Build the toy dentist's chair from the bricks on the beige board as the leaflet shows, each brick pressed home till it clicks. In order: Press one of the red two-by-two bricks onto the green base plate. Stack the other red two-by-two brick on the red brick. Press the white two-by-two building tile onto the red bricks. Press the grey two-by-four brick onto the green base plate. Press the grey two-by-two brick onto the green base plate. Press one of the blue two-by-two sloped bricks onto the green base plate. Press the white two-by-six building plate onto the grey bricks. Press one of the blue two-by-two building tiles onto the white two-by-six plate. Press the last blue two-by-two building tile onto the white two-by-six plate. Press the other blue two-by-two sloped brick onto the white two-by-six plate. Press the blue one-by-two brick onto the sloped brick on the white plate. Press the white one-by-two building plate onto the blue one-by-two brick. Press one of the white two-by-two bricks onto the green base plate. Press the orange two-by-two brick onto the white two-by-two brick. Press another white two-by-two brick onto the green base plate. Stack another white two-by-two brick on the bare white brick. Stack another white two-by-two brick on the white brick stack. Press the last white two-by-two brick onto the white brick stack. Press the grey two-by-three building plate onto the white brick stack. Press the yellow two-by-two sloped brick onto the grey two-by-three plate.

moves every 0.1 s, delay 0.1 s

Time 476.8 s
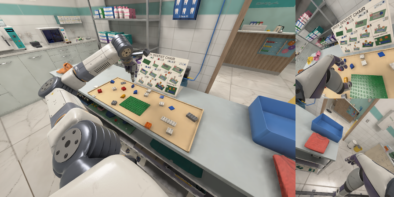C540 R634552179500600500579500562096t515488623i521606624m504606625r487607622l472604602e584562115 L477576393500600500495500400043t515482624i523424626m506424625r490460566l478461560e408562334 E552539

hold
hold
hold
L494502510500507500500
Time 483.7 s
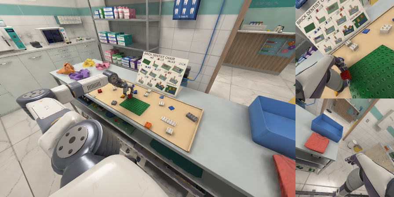C540 R634552180500600500579500562096t515488623i521606624m504606625r487607622l472604602e584562116 L465618405504600497441500419026t515473624i523433625m505432625r490457556l478458551e398565322 E552539

L499502498500498500500
L500501498500502500500
L501502499t503467487i499518494
L502502500500500500500
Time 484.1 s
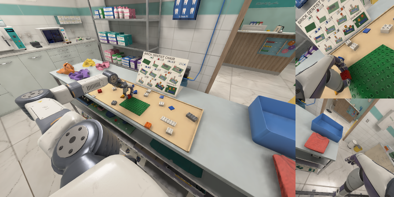C540 R634552180500600500579500562096t515488623i521606624m504606625r487607622l472604602e584562116 L464619404504600497442500419026t515473624i523433625m505432625r490457556l478458551e398565322 E552539

L501502500
L500503501
L500509500
L499514500
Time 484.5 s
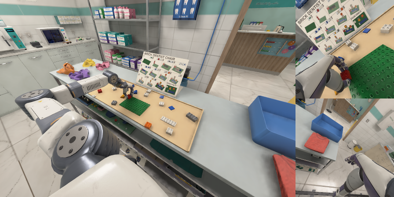C540 R634552180500600500579500562096t515488623i521606624m504606625r487607622l472604602e584562116 L465619405504600498442500418025t515474624i524434625m506432625r490457556l478458551e398565322 E552539

L499515499
hold
hold
L499507500t504465486i497518494
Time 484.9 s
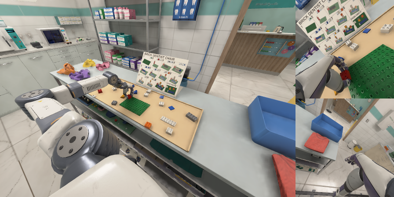C539 R634553180500600500579500562096t515488623i521606624m504606625r487607622l472604602e584562117 L465619405504600499442501418025t515474624i524434625m506432624r490457556l478458551e398565323 E552539

L499500500
L501500500499496500500e499503498
L501500500500492499500
L501500499500492499500
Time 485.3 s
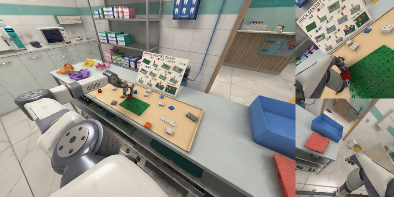C540 R634552179500600500579500562096t515488623i521606624m504606625r487607622l472604602e584562116 L465618404504600498447500415026t515473624i523434625m506432625r490457556l478458551e398565321 E552539

L499501499500494500500
L499501500500500500500
L498501501500506500500
L498501502500504500500t504466486m500516493
